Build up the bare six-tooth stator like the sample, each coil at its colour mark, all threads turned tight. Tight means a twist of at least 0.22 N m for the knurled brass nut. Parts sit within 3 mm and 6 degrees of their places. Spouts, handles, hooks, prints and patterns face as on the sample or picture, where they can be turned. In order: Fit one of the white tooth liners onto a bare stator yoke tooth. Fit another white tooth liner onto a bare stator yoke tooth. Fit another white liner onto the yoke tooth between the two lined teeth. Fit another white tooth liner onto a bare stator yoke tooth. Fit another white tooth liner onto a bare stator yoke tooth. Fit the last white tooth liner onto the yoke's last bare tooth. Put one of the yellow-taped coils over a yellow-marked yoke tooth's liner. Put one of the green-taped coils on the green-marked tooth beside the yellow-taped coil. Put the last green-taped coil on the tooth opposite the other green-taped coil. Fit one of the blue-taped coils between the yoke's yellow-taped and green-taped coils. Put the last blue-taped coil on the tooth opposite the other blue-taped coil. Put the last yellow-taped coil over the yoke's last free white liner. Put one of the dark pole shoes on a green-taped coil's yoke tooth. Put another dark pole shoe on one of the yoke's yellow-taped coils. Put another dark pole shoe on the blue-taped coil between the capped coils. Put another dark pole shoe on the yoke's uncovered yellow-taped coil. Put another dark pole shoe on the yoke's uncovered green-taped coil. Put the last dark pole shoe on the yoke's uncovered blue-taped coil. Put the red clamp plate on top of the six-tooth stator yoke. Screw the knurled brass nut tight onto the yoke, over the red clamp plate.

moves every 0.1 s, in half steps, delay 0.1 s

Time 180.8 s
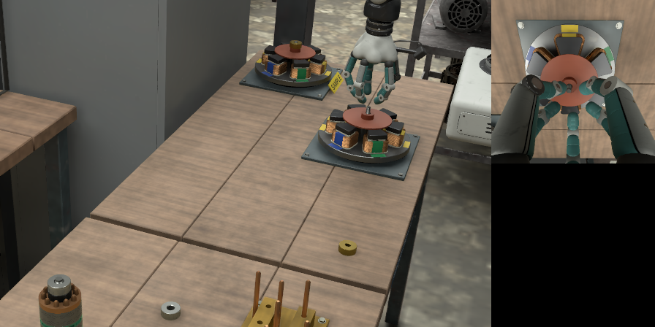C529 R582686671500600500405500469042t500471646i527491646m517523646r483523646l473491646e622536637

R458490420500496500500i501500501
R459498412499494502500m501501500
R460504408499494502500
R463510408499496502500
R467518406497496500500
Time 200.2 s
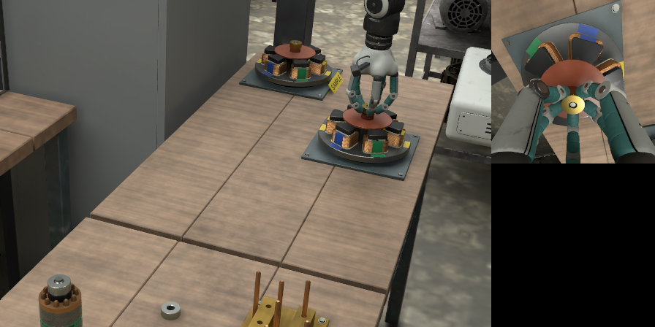C529 R584695673500600500505500600026t500479646i520493646m513517646r487518646l480493646e616540645

R502498501500604500500
R502498501500604500500
R503498500500602500500
R503498500502602501500
R503498500500604500500
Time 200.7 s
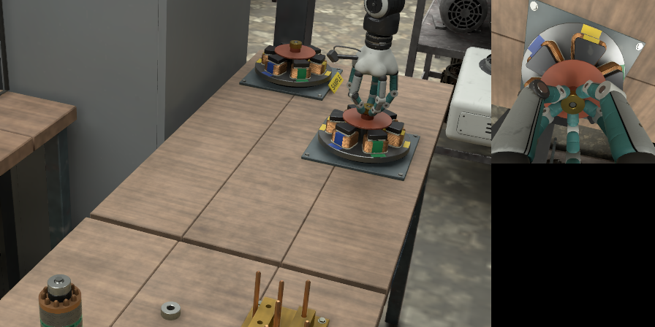C529 R584695673500600499586500551026t500479646i520493646m513517646r487517646l479493646e616540645

R503498500500604500500
R502498501500604500500
R502498501500602500500
R502498501500572500500
R502498501500530500500
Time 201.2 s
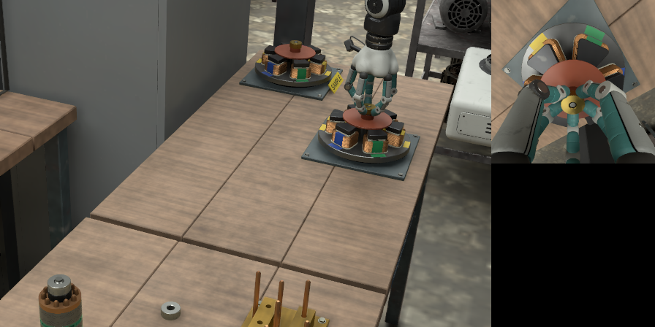C529 R584695673500600500591500459026t500479646i520493646m513517646r487518646l479493646e616540645

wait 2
Rt500510496i486505493m492489493r508488493l514504493
Rt500502499i497501499m498497499r502497499l503501499
Rt500499500i501500500m500501500r500501500l499500500
hold
Rt500499499m500500499r500500499
Ri501500499m501500499r500500499l500499499
Rt500496499i503499499m502502499r498502499l497498499
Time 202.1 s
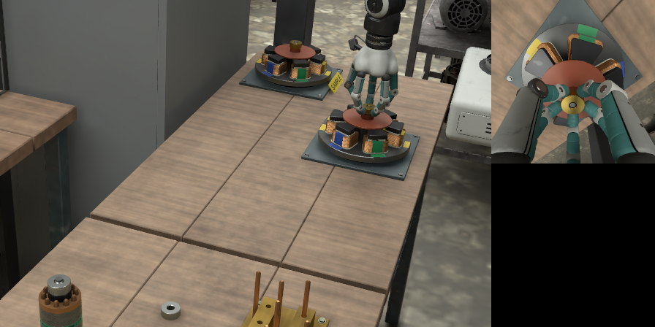C529 R584695674500600500588500453031t500477646i521493646m514519646r486520647l477493647e616540645

Rt500493501i509497500m505506500r495506500l493497500
Rt500493501i508497501r495506500l493498500
Rt500495501r497504500
hold
hold
